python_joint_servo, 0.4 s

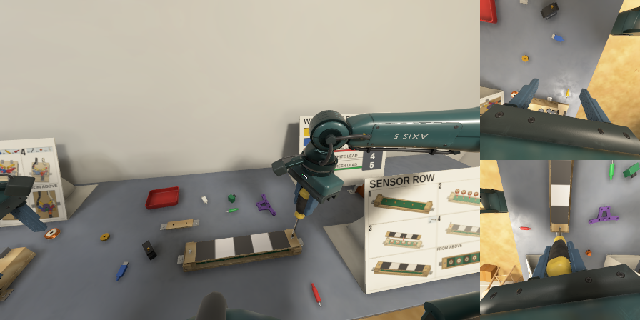R joints 118 55 -113 124 -77 82 -40, 368 -212 189, 0 -1 -100, 97 25 0, 29. L joints 119 88 -105 123 -82 101 -55, 328 386 212, 0 0 -100, -100 0 0, 80. Torso joints 423. Base. Head -8 34. Camera 116 -12 520, 82 -11 -56, -14 -99 0
right.servo_j([2.065, 0.960, -1.966, 2.164, -1.337, 1.440, -0.690])
right.gripper.move(0.029)
left.servo_j([2.074, 1.542, -1.826, 2.144, -1.425, 1.771, -0.957])
left.gripper.move(0.080)
torso.move(0.423)
base.move(0.000, 0.000, 0.000)
head.move(-0.138, 0.600)

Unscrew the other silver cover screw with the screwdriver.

right.servo_j([2.014, 0.977, -1.907, 2.172, -1.364, 1.462, -1.603])
right.gripper.move(0.000)
left.servo_j([2.076, 1.539, -1.824, 2.141, -1.422, 1.774, -0.956])
torso.move(0.422)
head.move(-0.137, 0.599)
